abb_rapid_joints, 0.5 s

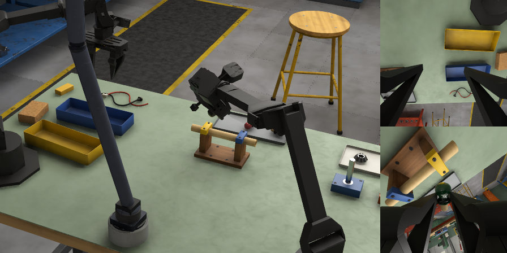R joints 61 33 64 -36 62 100, 439 -11 154, 63 7 -77, 35 86 36, 20. L joints 43 -12 95 0 96 42, 277 264 266, 1 -2 -100, 3 100 -2, 66. Camera -1017 -684 1049, 76 39 -51, 48 -88 4
T_ROB_R: MoveAbsJ [60.6,32.9,64.1,-35.6,62.5,100.1], vmax, fine, tool0;
T_ROB_R: g_MoveTo 20.1;
T_ROB_L: MoveAbsJ [43.3,-11.6,94.6,0.5,96.1,41.8], vmax, fine, tool0;
T_ROB_L: g_MoveTo 66.0;

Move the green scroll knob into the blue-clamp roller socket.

T_ROB_R: MoveAbsJ [51.0,24.3,73.3,-22.0,64.0,38.5], vmax, fine, tool0;
T_ROB_R: g_MoveTo 15.5;
